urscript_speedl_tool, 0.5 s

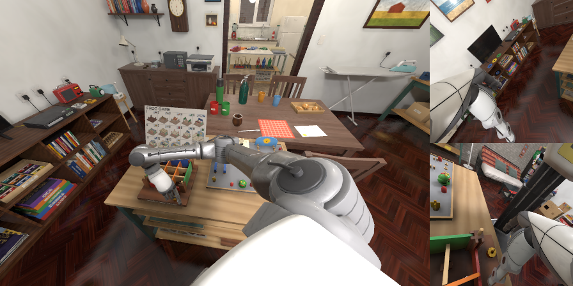R -196 630 343, 6 100 4, 66 -1 -75, 73, tips 9 -10 133, 16 112 134, 7 47 80, -10 43 71. L -510 226 -141, 0 100 0, 84 -1 -55, 104, tips 9 10 133, 25 -112 135, 6 -113 135, -11 -113 131. Base. Head -42 42. Camera 718, 0 67 74, 100 0 0

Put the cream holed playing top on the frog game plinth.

speedl(in_tool([0.008, -0.001, -0.013, 0.00, 0.00, 0.02]), a=5) # right
rq_move(99) # right
set_thumb([0.001, 0.013, 0.002]) # right
set_index([0.000, -0.015, 0.003]) # right
set_middle([0.000, 0.000, 0.000]) # right
set_ring([0.000, 0.000, 0.000]) # right
speedl(in_tool([0.000, 0.000, 0.000, 0.00, 0.00, 0.00]), a=5) # left
rq_move(0) # left
set_thumb([0.000, 0.000, 0.000]) # left
set_index([0.000, 0.000, 0.000]) # left
set_middle([0.000, 0.000, 0.000]) # left
set_ring([0.000, 0.000, 0.000]) # left
set_base([0.000, 0.000, 0.000])
set_head([0.00, 0.00])
